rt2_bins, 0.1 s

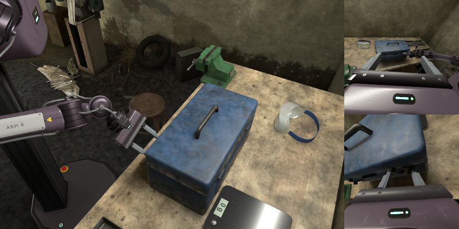R 428 -399 128, 67 -29 -68, -66 -64 -39, 52. L 402 31 501, 28 -89 -35, -92 -35 16, 110. Camera 361 -947 786, 17 71 -69, 97 -24 -1

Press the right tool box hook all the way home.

0 129 129 128 119 137 129 154 128 128 128 128 128 128 0
